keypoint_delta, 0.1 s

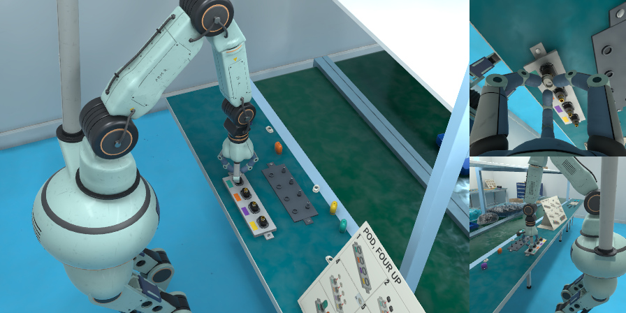R 25 1303 1301, 0 100 0, 83 0 -55, 21, tips 0 -19 132, 16 9 133, -16 9 132. Base. Camera 1348, 1 69 73, 100 -1 0

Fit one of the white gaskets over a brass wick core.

R500505500503499497497499503t500501500i499499499m501499499 B500500500
